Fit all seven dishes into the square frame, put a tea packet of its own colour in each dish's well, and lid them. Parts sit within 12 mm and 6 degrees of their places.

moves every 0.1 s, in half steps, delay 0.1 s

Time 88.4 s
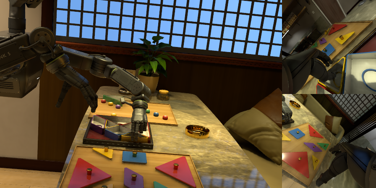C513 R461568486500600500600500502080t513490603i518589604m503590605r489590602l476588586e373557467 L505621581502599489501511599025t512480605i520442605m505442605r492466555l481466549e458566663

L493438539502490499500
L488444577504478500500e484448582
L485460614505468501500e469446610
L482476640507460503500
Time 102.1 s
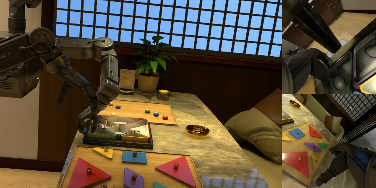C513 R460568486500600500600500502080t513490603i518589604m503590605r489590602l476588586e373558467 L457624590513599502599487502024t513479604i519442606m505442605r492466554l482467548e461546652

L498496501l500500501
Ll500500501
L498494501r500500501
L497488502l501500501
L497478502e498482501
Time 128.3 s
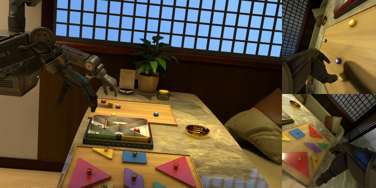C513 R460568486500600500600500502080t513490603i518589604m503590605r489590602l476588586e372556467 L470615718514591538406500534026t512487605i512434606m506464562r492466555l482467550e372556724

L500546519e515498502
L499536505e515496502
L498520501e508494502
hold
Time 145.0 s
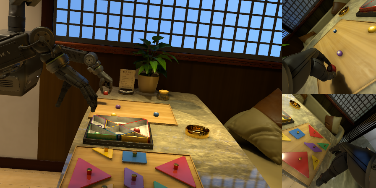C513 R460568486500600500600500502080t513490603i518589604m503590605r489590602l476588586e372556467 L463612717500600500400500497013t513479605i512444605m506463554r492467549l482467544e368558723

L538498367
L538498367
L538498367
L536500366
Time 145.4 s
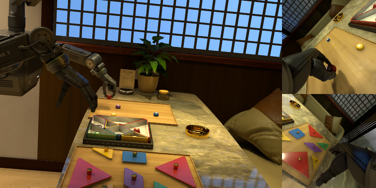C513 R460568486500600500600500502080t513490603i518589604m503590605r489590602l476588586e372556467 L470612695500600501400500497013t513479605i512444605m506462553r492466548l482466543e382553725

L536500366
Re499500498 L536498366e636466478
L538498367
L537498368
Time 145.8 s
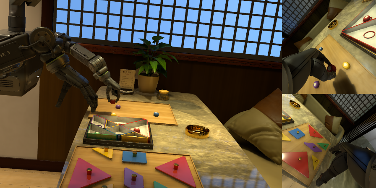C513 R460568486500600500600500502080t513490603i518589604m503590605r489590602l476588586e372556467 L477612672500600500400500497013t513479605i512444605m506462553r492466548l482466543e405548722

L537498368
L537500368e637478426
Re503504501 L536504370e630484414
L533512381e612494415
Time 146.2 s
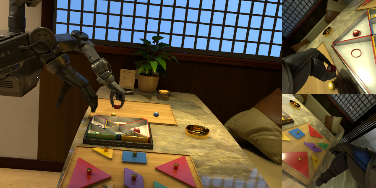C513 R461568486500600500600500502080t513490603i518589604m503590605r489590602l476588586e372556467 L484612650500600501400500497013t513479605i512444605m506462553r492466548l482466543e428544710

L528520399e590504422
L517532429
L509536457
L505534481
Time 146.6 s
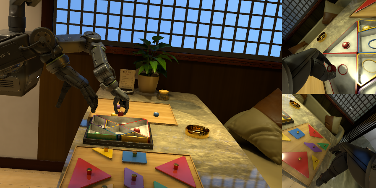C513 R461568486500600500600500502080t513490603i518589604m503590605r489590602l476588586e372557467 L489616633500600501400500497013t513479605i512444605m506462553r492466548l482466543e441545699

L501526495
L500516500
hold
hold
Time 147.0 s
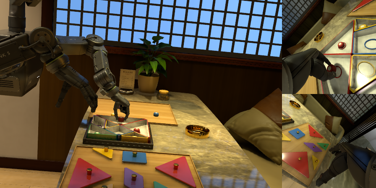C513 R460568486500600500600500502080t513490603i518589604m503590605r489590602l476588586e372557467 L489621632500600500400500497013t513479605i512444605m506462553r492466548l482466543e442548698

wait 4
L498498504
L496498505
hold
hold
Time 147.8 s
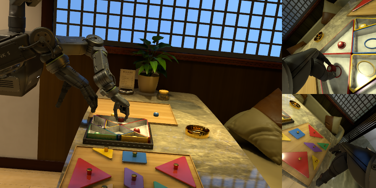C513 R461568486500600500600500502080t513490603i518589604m503590605r489590602l476588586e372557467 L489621632500600500400500497013t513479605i512444605m506462553r492466548l482466543e442548698

hold
L498508501
L497516499
L497522499
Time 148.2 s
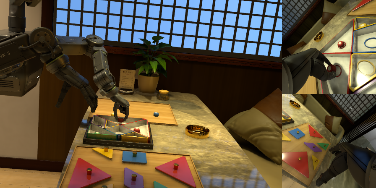C513 R460568486500600500600500502080t513490603i518589604m503590605r489590602l476588586e372557467 L489622632500600500400500497013t513479605i512444605m506462553r492466548l482466543e442548698

L497524499
L497520499
L498514501
L498508501
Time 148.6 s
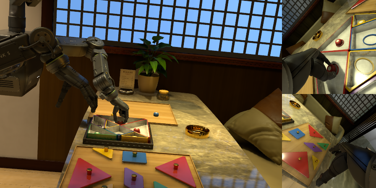C513 R461568486500600500600500502080t513490603i518589604m503590605r489590602l476588586e372557467 L489625632500600500400500497013t513479605i512444605m506462553r492466548l482466543e443551697

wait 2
Lt500492498i501507498r500499499l500499500
L498500501t500498500i500502500r500499500
Lt500501500i500499500r500501500l500501500
Lt500502500i500499500r500501500l500501500
Lt500502500i500499500
Lt500502500i500498500
Lt500505500i500495500m500500501r500500501l500500501
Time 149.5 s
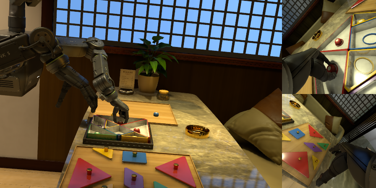C513 R461568486500600500600500502080t513490603i518589604m503590605r489590602l476588586e372557467 L489626632500600500400500497017t513481605i512441606m506462553r492466548l482466543e443551697

Lt500506500i500493500m500501505r500499504l501501502
Lm500500505r500500504l501501504
Lm500500505
Lm500500505r500500502
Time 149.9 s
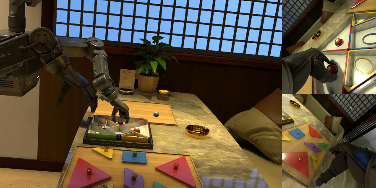C513 R460568486500600500600500502080t513490603i518589604m503590605r489590602l476588586e372557467 L489626632500600500400500497025t513487605i512435606m506463558r492466551l482468546e443551697

Lr500500502l500500501
L498498501l500500502
L498496501r500500502
L498494501
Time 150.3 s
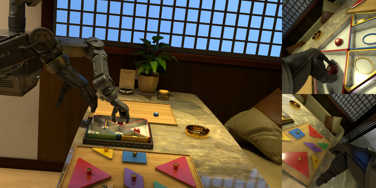C513 R461568486500600500600500502080t513490603i518589604m503590605r489590602l476588586e372557467 L489626632500600500400500497026t513487605i512434606m506463562r492466554l482468549e443551697

L498484501r500500502l500500501
L499472503
L501454506e494466506
L508440516e487462513
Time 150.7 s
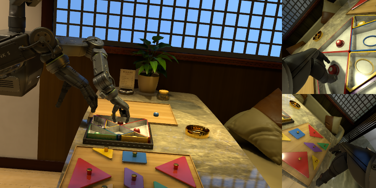C513 R461568486500600500600500502080t513490603i518589604m503590605r489590602l476588586e372556467 L489622632500600500400500497026t513487605i512434606m506463562r492466556l482468550e442549698

L529442543e473462528
L552454574e462474537
L574472602e458482539
L586486619
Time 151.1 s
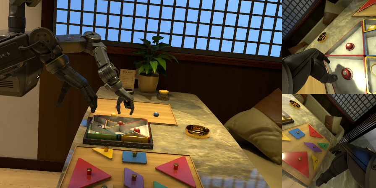C513 R460568486500600500600500502080t513490603i518589604m503590605r489590602l476588586e372557467 L496614642500600500400500497026t513487605i512434606m506463562r492466556l482468550e437543703

L590492625
L591496627
L592498629
L592500629e505504497
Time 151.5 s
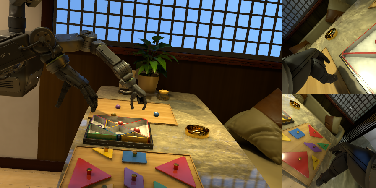C513 R460568486500600500600500502080t513490603i518589604m503590605r489590602l476588586e372557467 L512613663500600500400500497026t513487605i512434606m506463562r492466556l482468550e433544707

L592502629e518506487
L592504624
L583512613
L570522596
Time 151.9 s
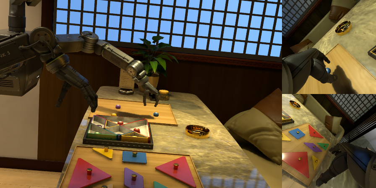C513 R460568486500600500600500502080t513490603i518589604m503590605r489590602l476588586e372556467 L527614684500600499400499497026t513487605i512434606m506463562r492466556l482468550e436545704

L547538565
L524548535
L507546512
L501534502
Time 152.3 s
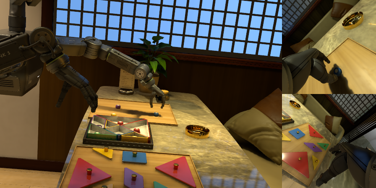C513 R461568486500600500600500502080t513490603i518589604m503590605r489590602l476588586e372556467 L533621692500600500400500497026t513487605i512434606m506463562r492466556l482468550e440552701

L500520500
hold
hold
hold
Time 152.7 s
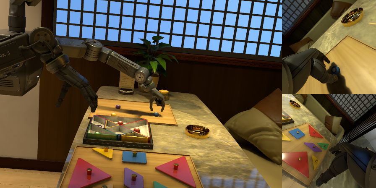C513 R460568486500600500600500502080t513490603i518589604m503590605r489590602l476588586e372556467 L534623692500600500400500497026t513487605i512434606m506463562r492466556l482468550e440553700

L497498499
hold
L497504499t500494500i500506500
L496512498
L496522498i501507500
L495526499t500495500i500507500
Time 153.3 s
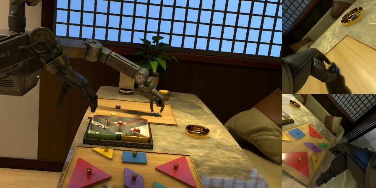C513 R460568486500600500600500502080t513490603i518589604m503590605r489590602l476588586e372556467 L533625692500600500400500497018t513482605i512440606m506463562r492466556l482468550e441554700

L496522500t500495500i500507500
L497516499t500495500i500507500
Lt500498499i501504499
Lt500493498i501508497m500500499r500500499l500499499
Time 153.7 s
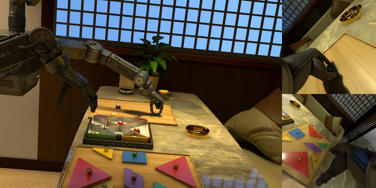C513 R460568486500600500600500502080t513490603i518589604m503590605r489590602l476588586e372556467 L533628692501600500400501497014t512480605i512444606m506463562r492466556l482468550e441556699

Lt501490497i502511496m500500497r500500497l501500498
Lt501489498l501500498
L497500502t501490498m500500497r500500497l501500498
L497492502i501510498m500500497l501500498
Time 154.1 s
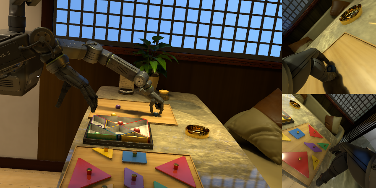C513 R460568486500600500600500502080t513490603i518589604m503590605r489590602l476588586e372556467 L533628692500600500400500497013t513480604i513445605m506463559r492466553l483467547e441556699

L498478501r500500498l500500498e501484502
L498460501e499474505
L494440494m500500498r500500498l500500498
L488424479
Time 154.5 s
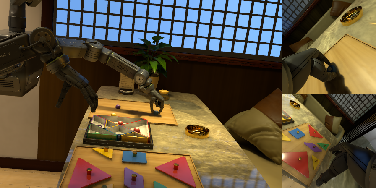C513 R461568486500600500600500502080t513490603i518589604m503590605r489590602l476588586e372557467 L533623692501600500400501497013t513480604i512445606m506463556r492467551l482467545e440552700

L473426451m500500498r500500498l500499498
L457444414m500500498r500499498
L444466384
L436484368e499468498
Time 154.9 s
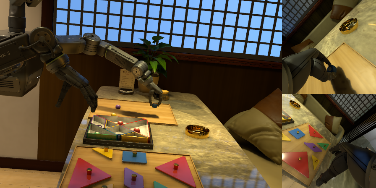C513 R460568486500600500600500502080t513490603i518589604m503590605r489590602l476588586e372557467 L528613680501600500400501497013t513480604i512445606m506463554r492466548l482466543e437545703

L434494365
L433498363m500499499r499499499l500499499
L433500363
L432500361e532492464
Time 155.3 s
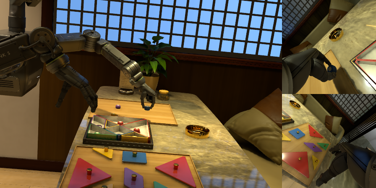C513 R460568486500600500600500502080t513490603i518589604m503590605r489590602l476588586e372557467 L517612657501600501400501497014t513480604i512445606m506462553r492465547l482465543e438542701

L433500363e537490457
L433498363e544492445
L433498363e548496436
L433498363e550500428
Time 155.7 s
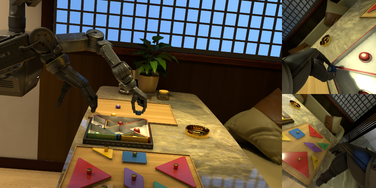C513 R461568486500600500600500502080t513490603i518589604m503590605r489590602l476588586e372556467 L506612633501600500400501497014t513480604i512445606m506462553r491465547l482465543e445540693

L432502366e551502418
L432502366e551504406
L436508372e547510404
L444514384e540500401
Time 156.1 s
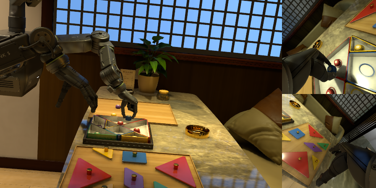C513 R461568486500600500600500502080t513490603i518589604m503590605r489590602l476588586e372557467 L495613610501600500400501497014t513480604i512445606m506462553r491465547l482465543e454541678

L456524412e530496407
L469534442e521506434
L481538469e512516462
L490534487e507520477
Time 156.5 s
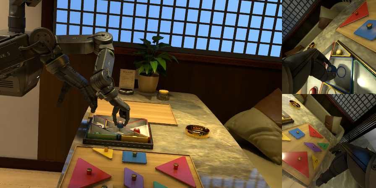C513 R461568486500600500600500502080t513490603i518589604m503590605r489590602l476588586e372556467 L489618598500600500400500497014t513480604i512445606m506462553r491465547l482465543e458542666

L496524498
hold
hold
hold
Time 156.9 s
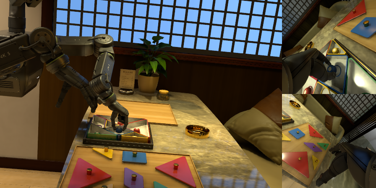C513 R460568486500600500600500502080t513490603i518589604m503590605r489590602l476588586e372557467 L489621597500600500400500497014t513480604i512445606m506462553r491465547l482465543e459543665

hold
L500506500
L503512498
L503520498
L502522499
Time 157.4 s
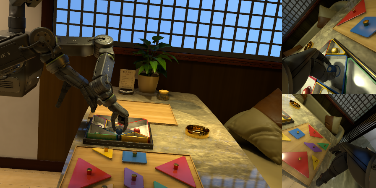C513 R460568486500600500600500502080t513490603i518589604m503590605r489590602l476588586e372557467 L490623597500600500400500497014t513480604i512445606m506462553r491465547l482465543e459545664

L499520503
L498514504
L498508504
hold
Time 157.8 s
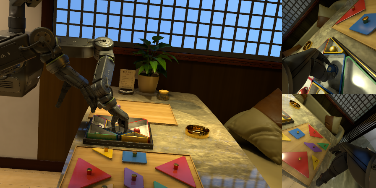C513 R460568486500600500600500502080t513490603i518589604m503590605r489590602l476588586e372557467 L490625597500600500400500497014t513480604i512445606m506462553r491465547l482465543e459547664

L498502501
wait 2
Lt501495499i501505499
L499500503t501500500i500501500
Lt500501500i500499500
Lt500501500i500498500
Lt500502500i500498500
L498498501t500503500i500497500
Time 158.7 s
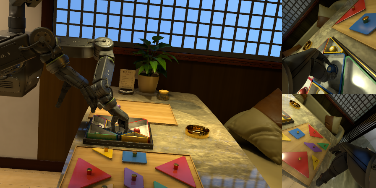C513 R461568486500600500600500502080t513490603i518589604m503590605r489590602l476588586e373557467 L490626597500600500400500497017t513482605i512443606m506462553r491465547l482465543e459547664

Lt500508500i500491500m500501504r500501503l500500502
Lt500505500m500502506l500501503
Lt500502500i500495500m500502506r500502504l500502505
Lm499500505r500500505l500501503
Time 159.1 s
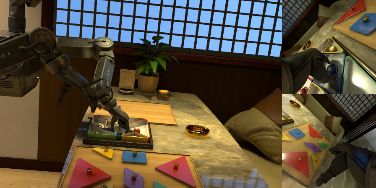C513 R460568486500600500600500502080t513490603i518589604m503590605r489590602l476588586e372557467 L490626597500600500400500497026t513488605i512434606m506464557r491466550l482466545e459547663

Lm499499504r500500504l500500503
hold
Lr500500502
L498496501l501500501
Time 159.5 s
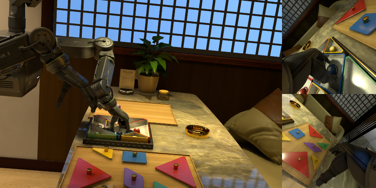C513 R460568486500600500600500502080t513490603i518589604m503590605r489590602l476588586e372557467 L490626597500600500400500497026t513487605i512434606m505463562r491466555l481467549e459547663

L498490501
L497480502
L497464507l500501501
L497446511500502500500e494460513
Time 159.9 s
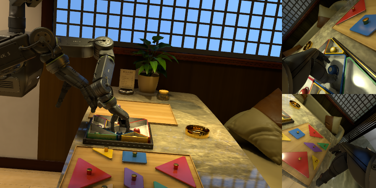C513 R461568486500600500600500502080t513490603i518589604m503590605r489590602l476588586e372557467 L490623597500600500400500497026t513487605i512434606m505463562r492466556l482467550e459545664

L494440532505512501500
L488446568512524500500
L480464606518536499500
L478480633523546495500e444460616
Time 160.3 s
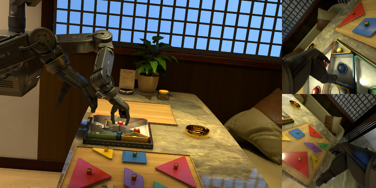C513 R461568486500600500600500502080t513490603i518589604m503590605r489590602l476588586e372556467 L488614606501600505400501508026t513487605i512434606m505463562r492466556l482468550e455537674

L473492645526550496500e430472627
L471498649526552493500e411506643
L471500649525552492500e390542651
L469500650524552490500e366562649
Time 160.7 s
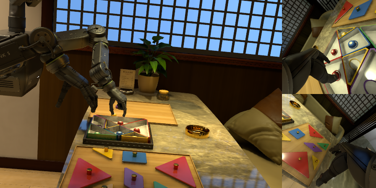C513 R461568486500600500600500502080t513490603i518589604m503590605r489590602l476588586e372556467 L484613631508598518407501537026t513487605i512434606m505463562r492466556l482468550e441537698

L470502651523552488500e344564637
L471504653524552485500e331560615
L472510646521548485500e331552588
L475520628519542486500e353540562
